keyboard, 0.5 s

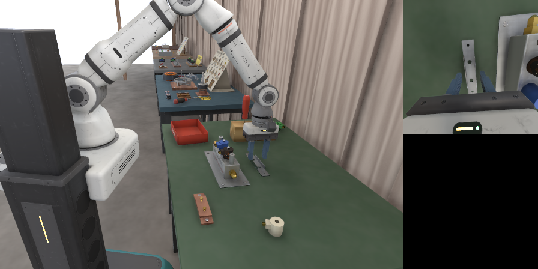R 208 424 772, 0 100 -1, -98 0 -20, 42. Base. Camera 1310, 1 41 91, 100 -2 0

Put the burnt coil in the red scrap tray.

> a31 r50 s12 i6 e21 l8 x3
